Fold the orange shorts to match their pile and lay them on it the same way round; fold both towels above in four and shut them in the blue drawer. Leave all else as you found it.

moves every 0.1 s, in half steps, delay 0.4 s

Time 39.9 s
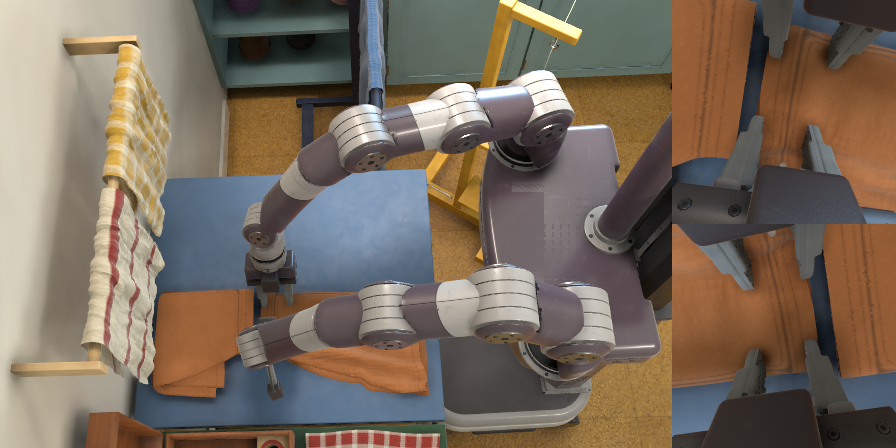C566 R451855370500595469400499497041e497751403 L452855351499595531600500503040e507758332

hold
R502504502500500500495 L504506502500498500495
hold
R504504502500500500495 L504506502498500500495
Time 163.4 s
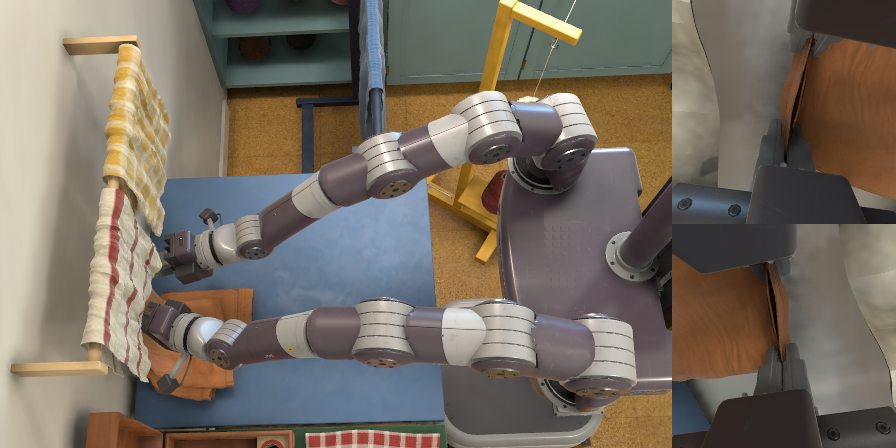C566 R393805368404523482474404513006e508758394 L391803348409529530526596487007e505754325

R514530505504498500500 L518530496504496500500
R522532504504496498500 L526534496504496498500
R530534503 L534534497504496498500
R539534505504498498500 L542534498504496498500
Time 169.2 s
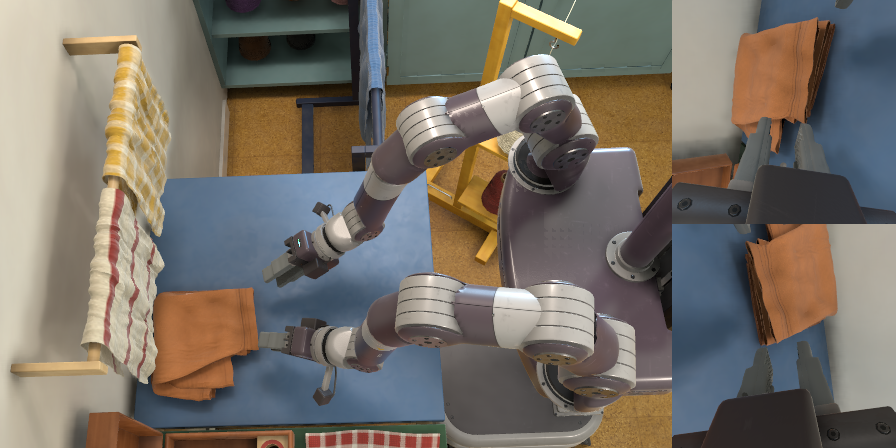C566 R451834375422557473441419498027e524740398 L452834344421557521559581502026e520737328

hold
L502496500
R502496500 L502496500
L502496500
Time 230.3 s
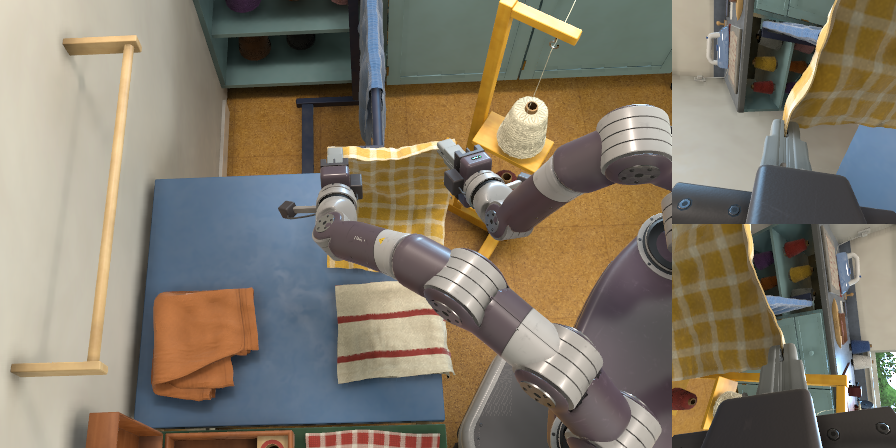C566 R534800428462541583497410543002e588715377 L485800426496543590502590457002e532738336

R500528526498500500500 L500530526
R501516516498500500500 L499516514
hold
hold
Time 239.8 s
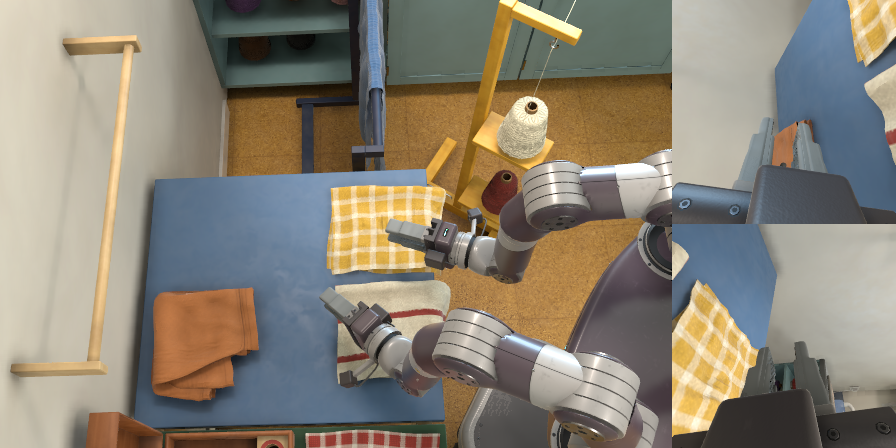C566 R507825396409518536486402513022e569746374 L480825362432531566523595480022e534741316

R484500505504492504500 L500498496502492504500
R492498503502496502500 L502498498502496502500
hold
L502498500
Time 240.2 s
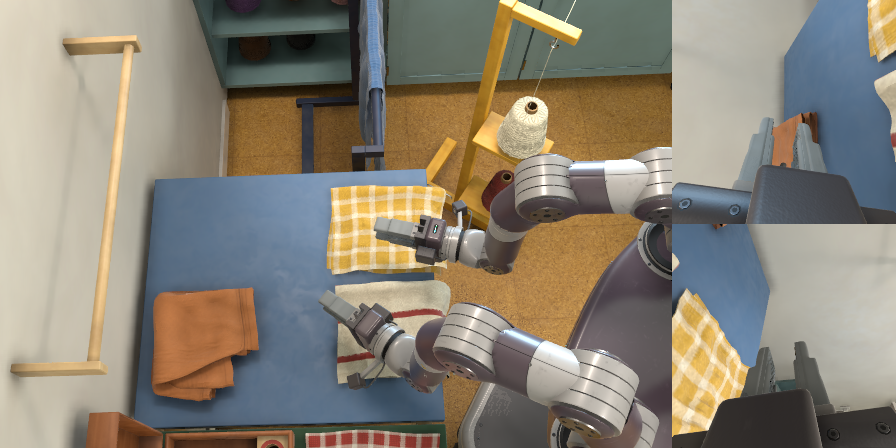C566 R502825397405512529490401507022e567750379 L479825361425525561522597487022e535743319

hold
hold
hold
B499498502
B495493507
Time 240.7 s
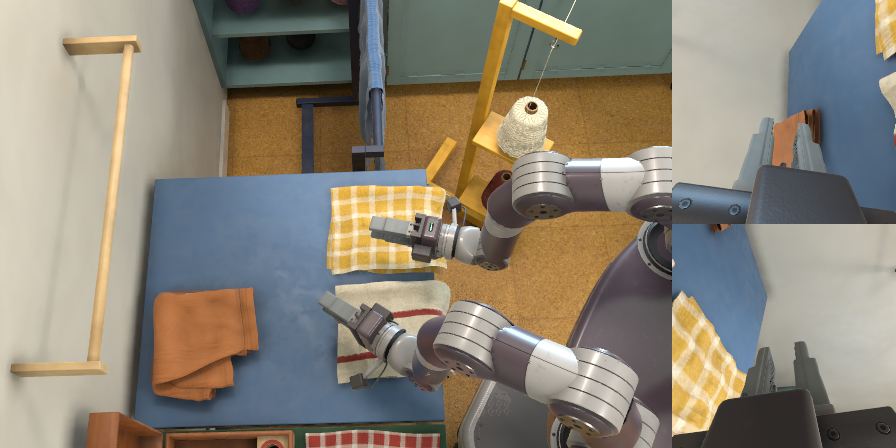C566 R500825398404510526491401505022e566752381 L479825361423524559521597488022e535744320

B488486514
B482478522
B477471529
B472464536
B468458541
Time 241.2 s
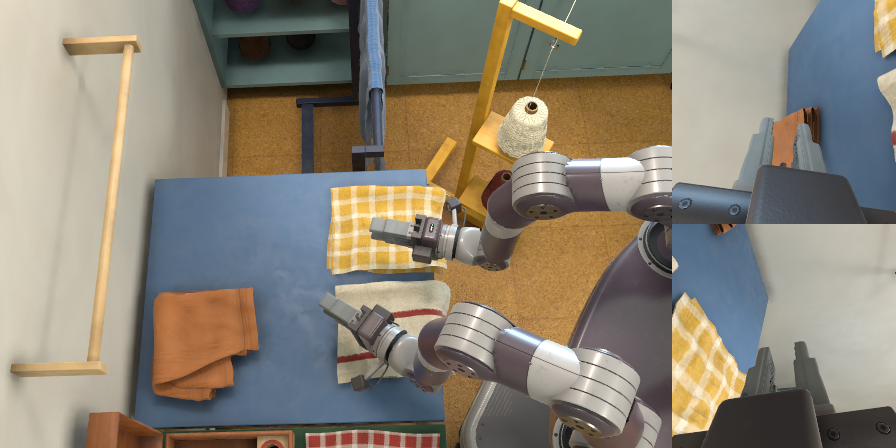C566 R500826397404511525490401504022e567752381 L480826359422524558521597489022e536744319

B464454546
B461450550
B460447553
B459445554
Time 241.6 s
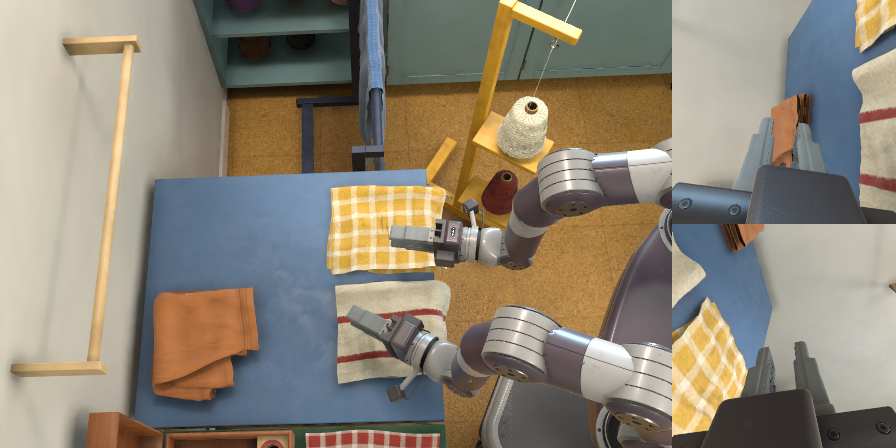C566 R511825392402510516490401504022e577752382 L494825353417524551522597491022e551744318

B458444555
B459445554
B460447553
B462450550
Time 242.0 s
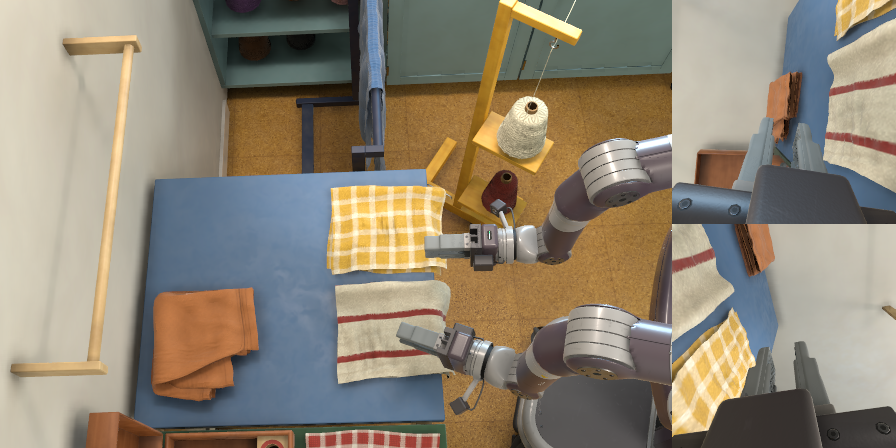C566 R527825386401510501490401502022e593752386 L516825345410524538523597494022e577744319

B465455545
B469460540
B473466535
B478472528
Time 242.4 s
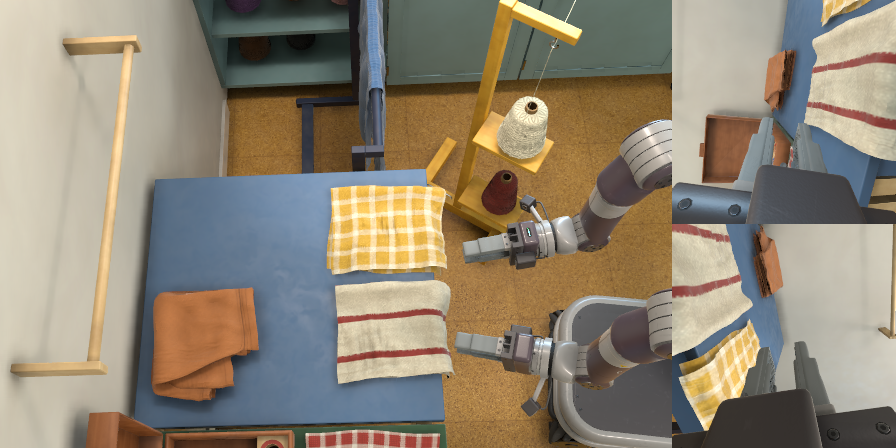C566 R545825383402510485490401500022e610752394 L541825340406524523524597498022e606744325

B483479521
B489487514
B495494506
hold
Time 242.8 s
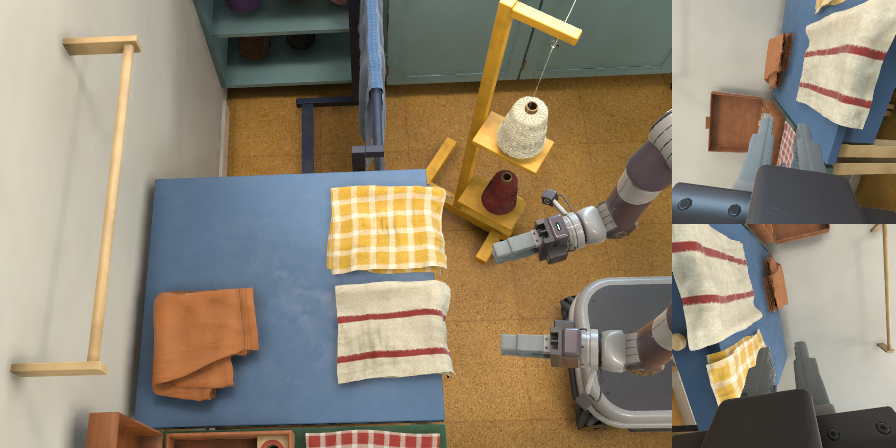C566 R558825382404510474490401499022e623752401 L560825340404524512524597500022e627745332

hold
hold
hold
hold
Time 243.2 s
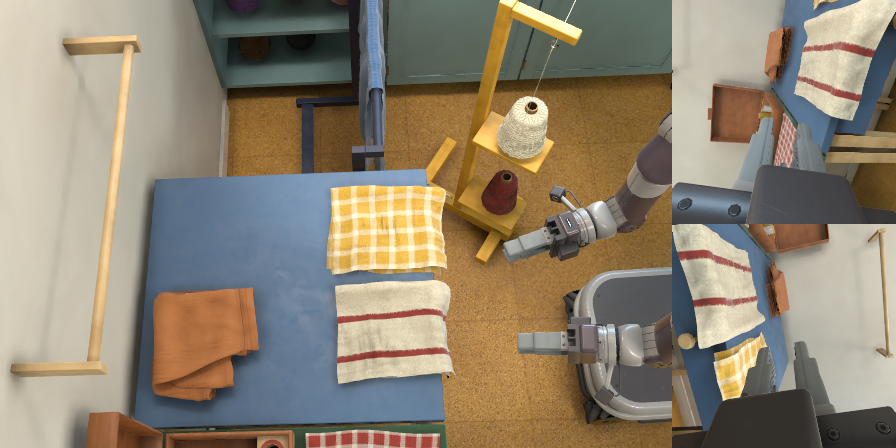C566 R563825383405510470490401499022e627752404 L565825340403524508524597501022e634744335

R502498502
hold
hold
hold
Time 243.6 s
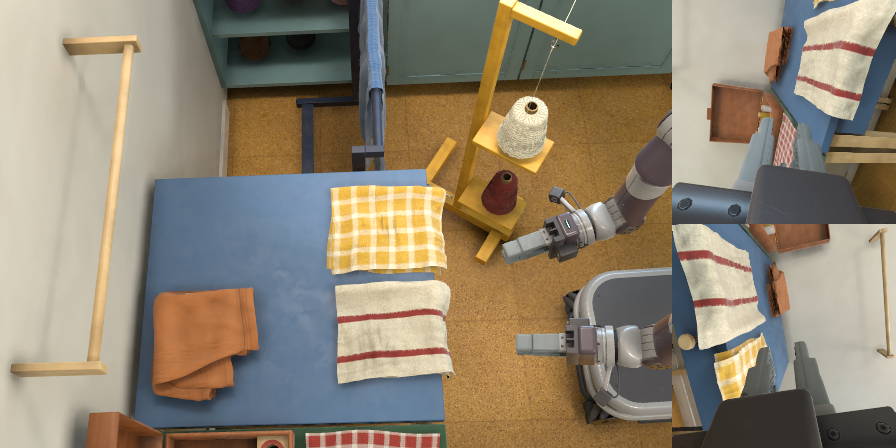C566 R562825382405510471489401499022e627752404 L565825340403524509524597501022e634744335

hold
R502506502e500510500 L502506502e500510500
R502522502e500526500 L502522502e500526500
R502538500e498540500 L502538500e498540500
R502548500e498550498 L500546500e496548498
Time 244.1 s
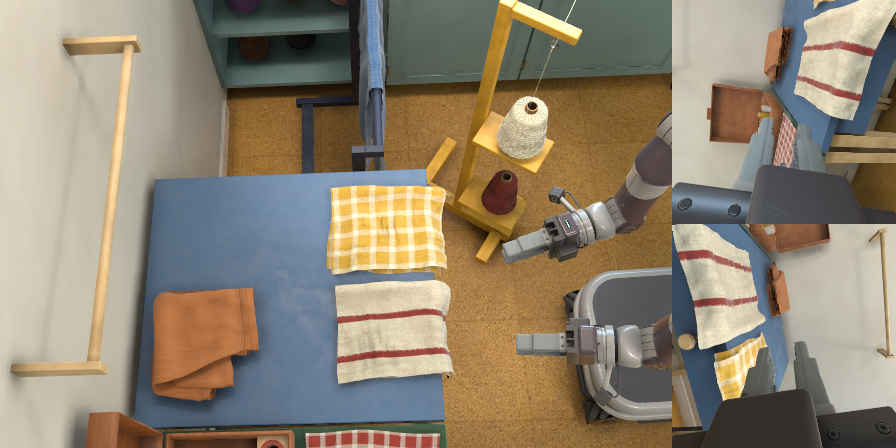C566 R562825382405510471489401499022e627752404 L565825340403524509524597501022e634744335

R502550500e498552500 L500550500e496552500
R502544502e500548500 L502544502e500548500
R502532502e502536502 L504532502e504536502
R502516502e502520502 L502516502e504520500
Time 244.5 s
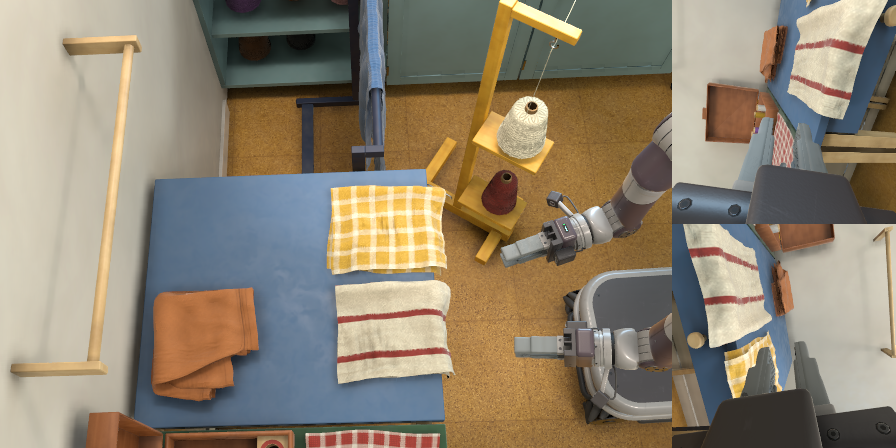C566 R562832382405510470489401499022e627757404 L565832340403524509524597501022e634749335

hold
hold
hold
hold
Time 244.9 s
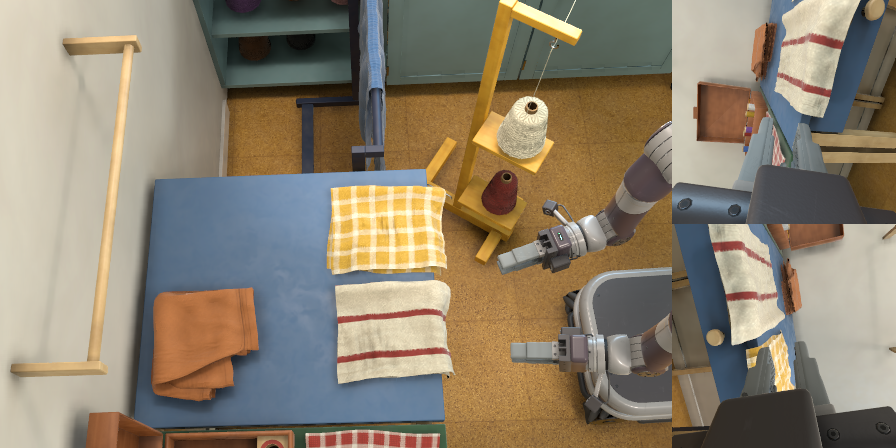C566 R562841382405510471490401499022e627767404 L565841340403524509524597501022e634759335

R500516502500500500524
R500534502500500502500
R496552504
R493566507498500504500
R483580508499500506500
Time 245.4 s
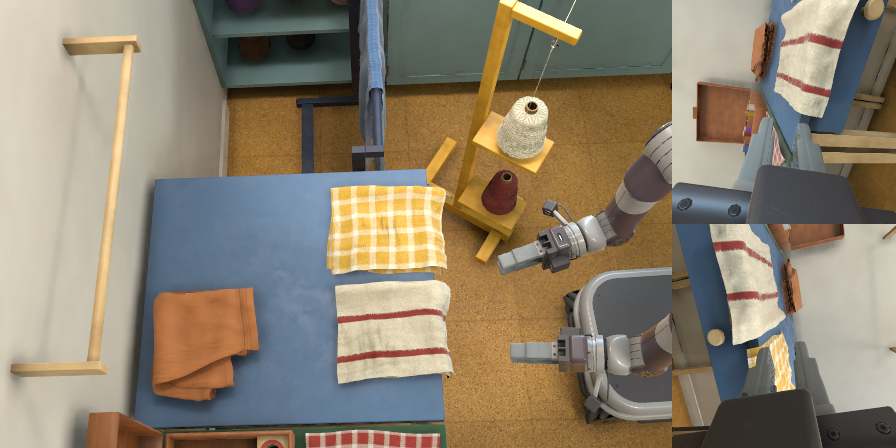C566 R562841382405510471490401499022e627767404 L565841340403524509524597501022e634760335

R474586506499502506500
R464584505500502504500
R458574504500500504500
R451558496500500504500
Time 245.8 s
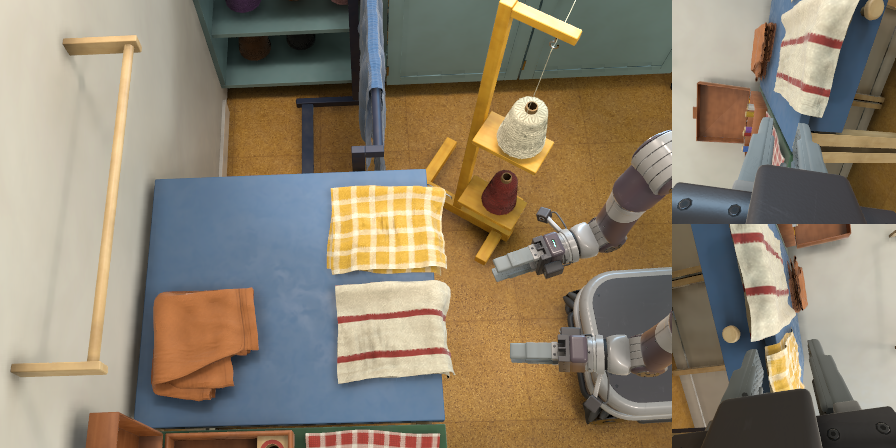C566 R561852383405508471491400499046e624779404 L565841340403524509524597501022e634760335

R447544491500500504500
R455528488
R467518491500500500500
R481508494500500500500
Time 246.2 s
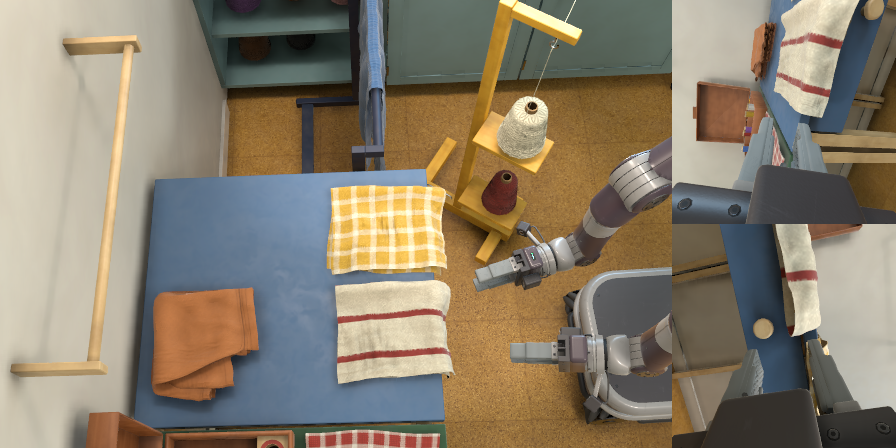C566 R553869384404504471496400500046e621800406 L565841340403524508524597501022e634760335

hold
hold
hold
hold
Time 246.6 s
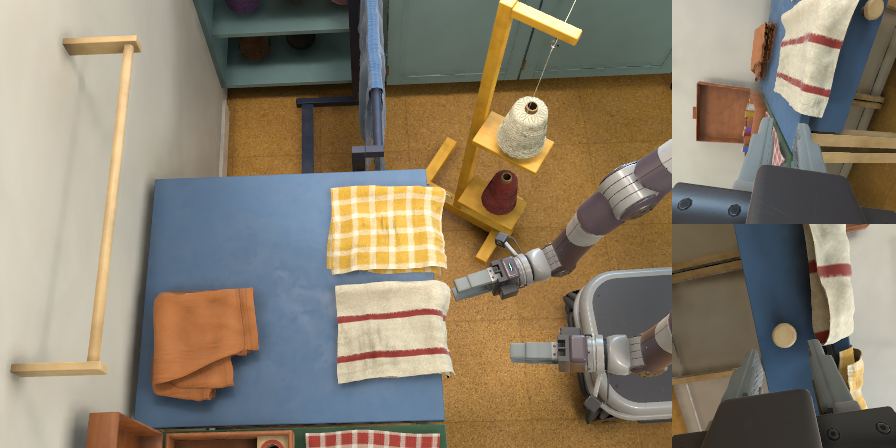C566 R543877381404502471498400500046e621811407 L565841340403524509524597501022e634760335

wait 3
R477498494
R453498488
R443500487
R447500489
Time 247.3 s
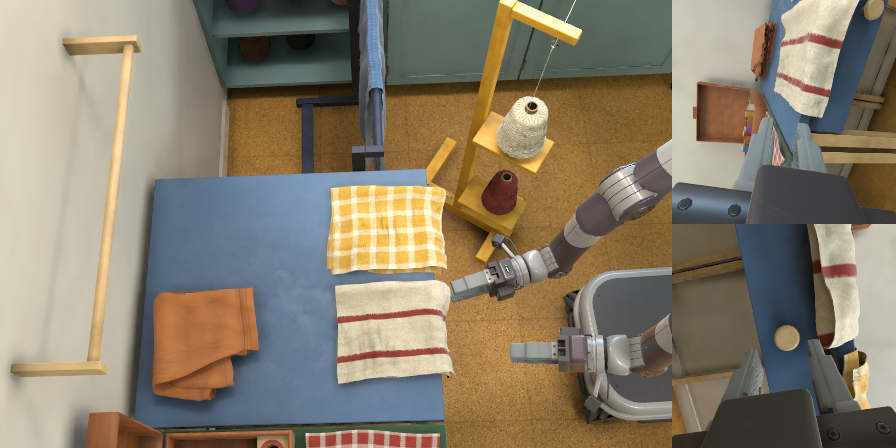C566 R542877381404502471498400500046e621812407 L565841340403524509524597501022e634760335

R467498495
hold
hold
hold
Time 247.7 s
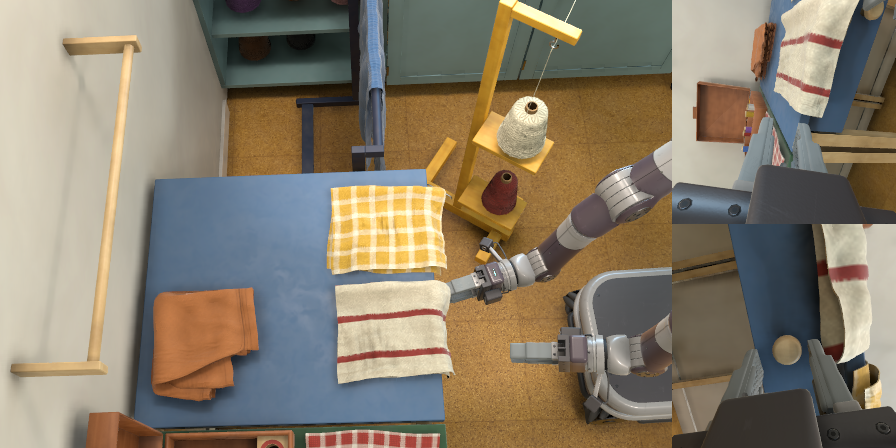C566 R534877379404502471498400500046e620816408 L565841340403524509524597501022e634760335

R502498500500500500494
hold
R502498502500500500494
hold
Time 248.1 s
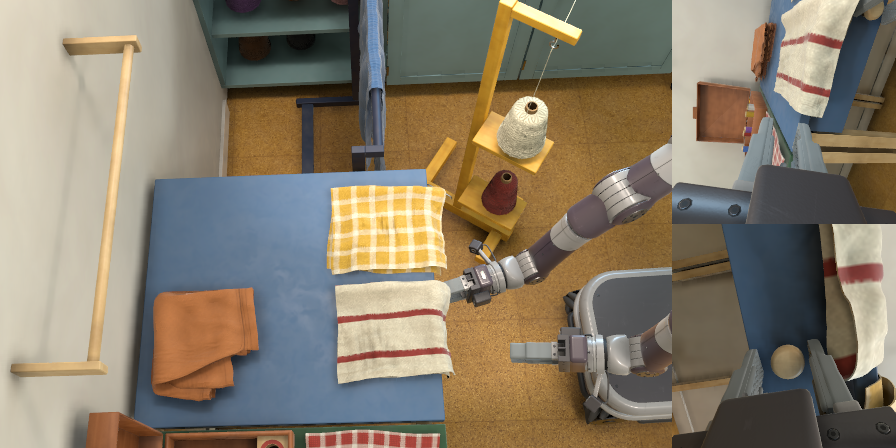C566 R529877378404502471498400500046e620818408 L565841340403524509524597501022e634760335

R502500502500500500494
hold
R502504502500500498494
hold
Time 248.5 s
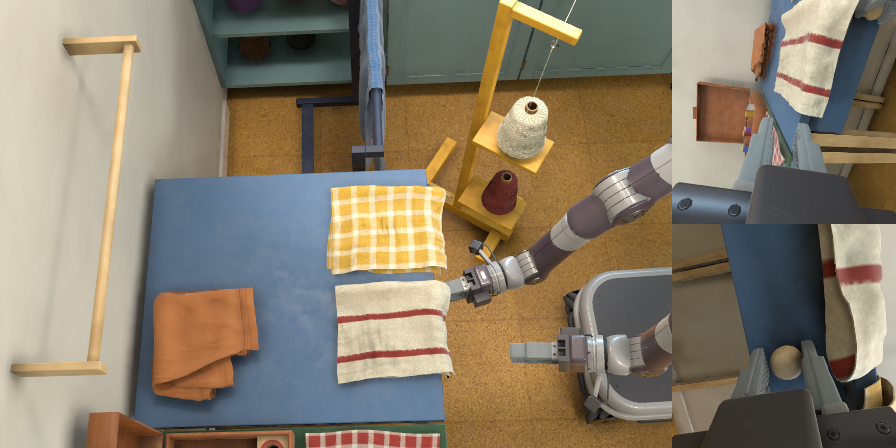C566 R529877378404502471498400500034e620818408 L565841340403524509524597501022e634760335

R502504502500500498494
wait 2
R512504501
R522504502
R536504503
R549504504
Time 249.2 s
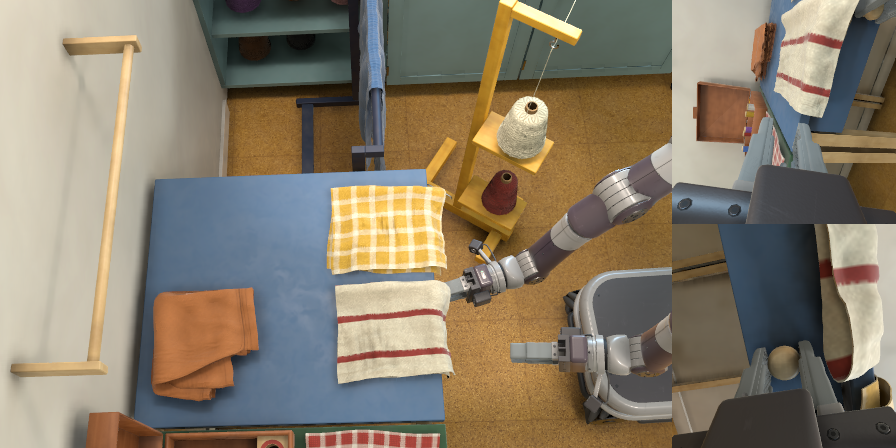C566 R529876378404501471499400500030e620818408 L565841340403524509524597501022e634760335

R559504505
R567504504
R575502505
R581502507
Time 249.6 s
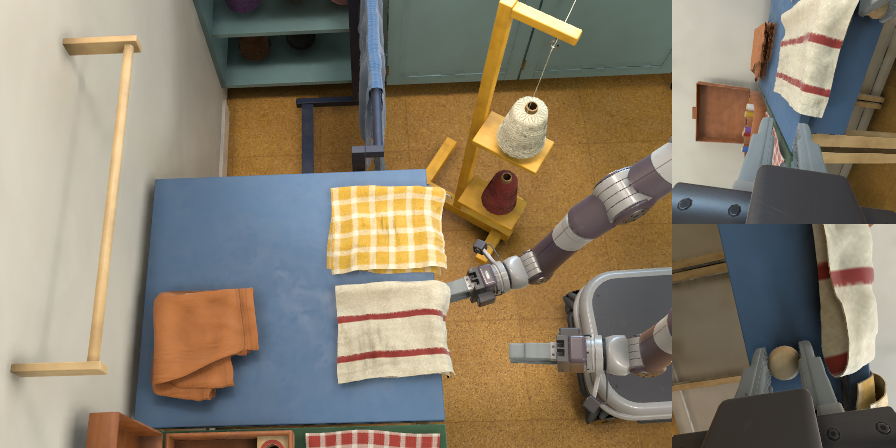C566 R533876378404501471499400500030e620816407 L564841340403524509524597501022e634760335

R587502508
R591502508
R589502508
R585502510
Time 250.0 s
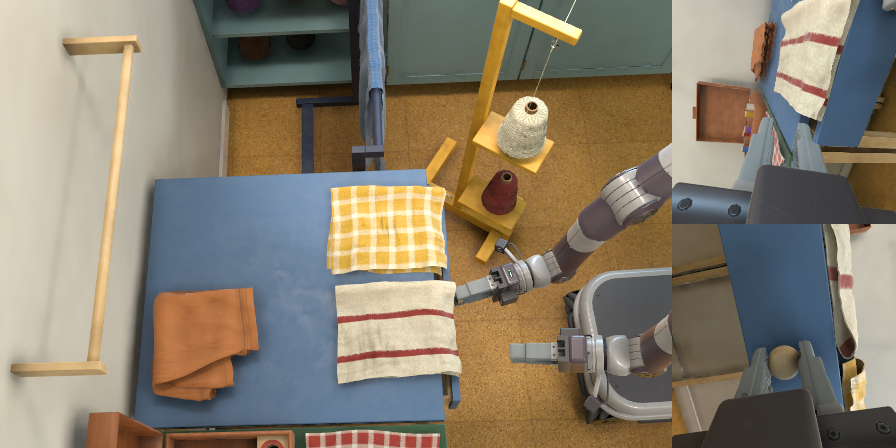C566 R545877378404502471498400500030e622811405 L564841340403524509524597501022e634760335

R577502511
R569500510
R559500511
R551500511
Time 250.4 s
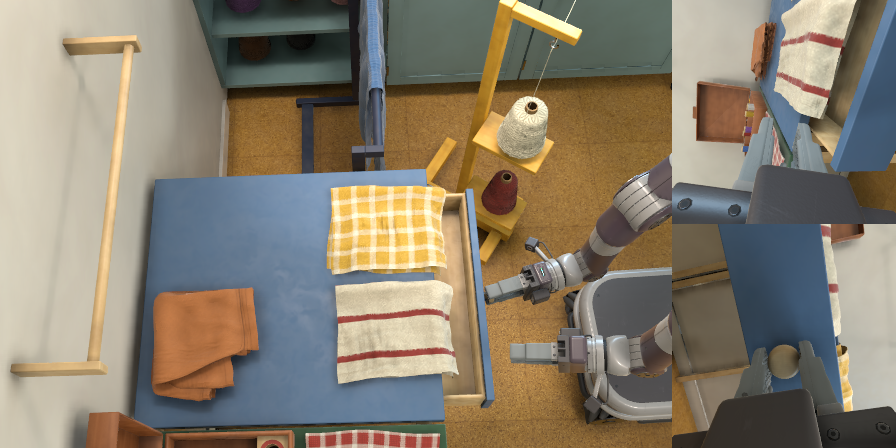C566 R562877378404502471498400500030e626808401 L564841339403524509524597501022e634760335

R543500512
R535500511502502502500
R525500512
hold
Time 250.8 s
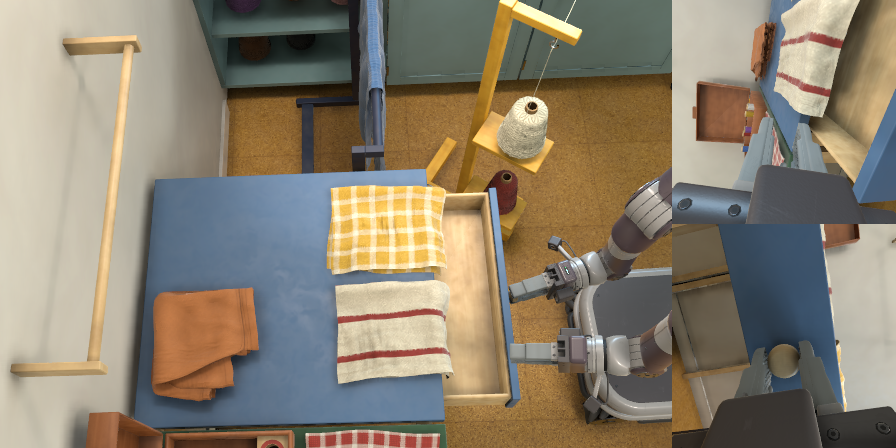C566 R574877379404502471498400501030e630807397 L564841339403524509524597501022e634760335

R513500511
hold
hold
hold
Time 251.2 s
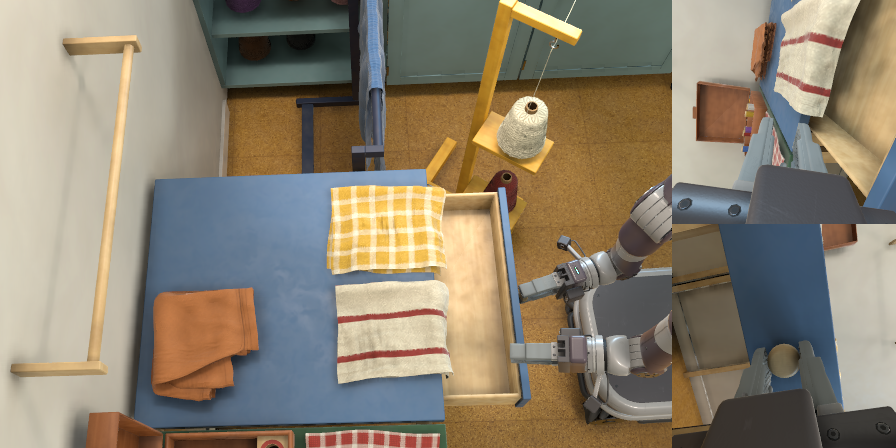C566 R578877379404502471498400500030e633808395 L564841340403524509524597501022e634760335

hold
hold
hold
hold
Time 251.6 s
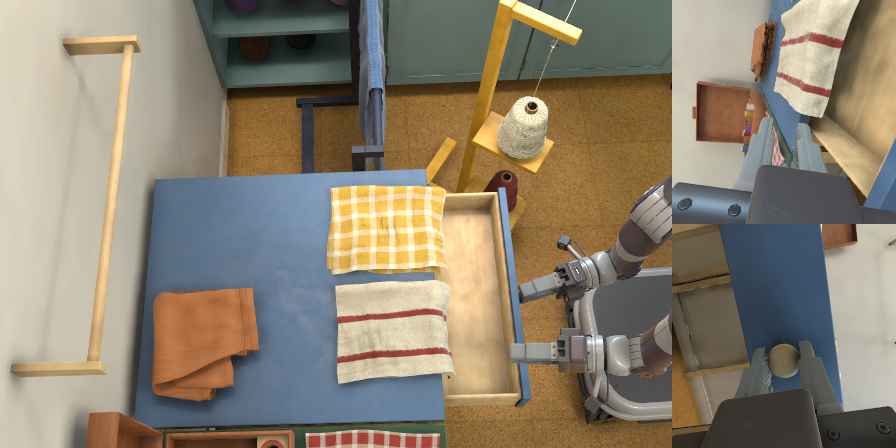C566 R578877379404502471498400500030e633808395 L564841340403524509524597501022e634760335

hold
R515500511
R525500508
R532500503
R528500503
hold
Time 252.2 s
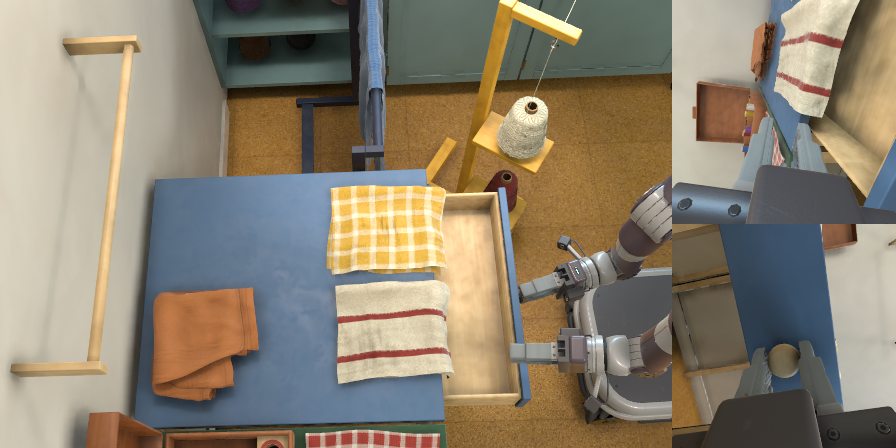C566 R578877379404502471498400500030e633808395 L564841340403524509524597501022e634760335

hold
hold
R512500503500498500506e493504493
Re484504483
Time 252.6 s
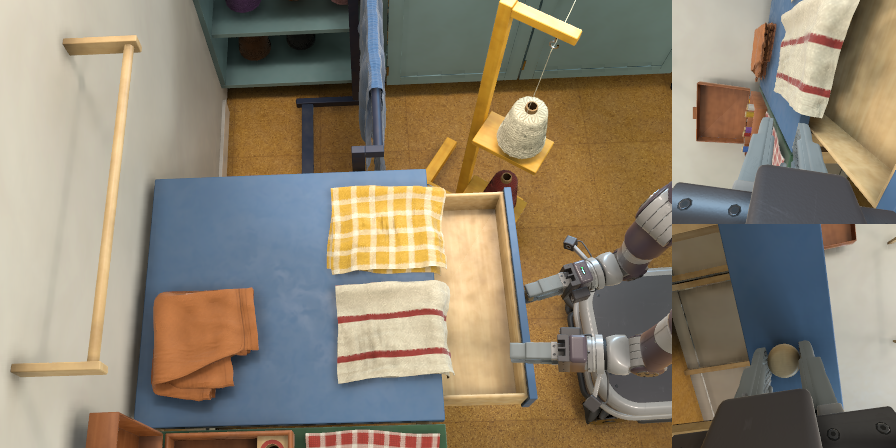C566 R581877379404502472498400500030e635808393 L564841340403524509524597501022e634760335

Re480504480
Re480504480
Re480504478
Re478504478
Re478504478
